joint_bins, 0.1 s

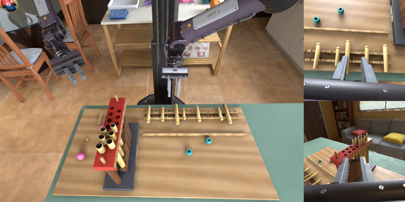R joints 73 61 -122 99 29 21 -110, 528 -115 290, 49 85 -17, 86 -50 -1, 23. L joints 73 43 -128 122 -45 -69 -6, 353 194 136, 53 16 -83, 30 -95 1, 27. Torso joints 910. Base. Camera 831 310 662, -59 -28 -76, -37 93 -5

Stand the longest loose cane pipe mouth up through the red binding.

128 128 128 128 128 128 128 52 125 123 118 120 142 130 127 63 128 128 128 128
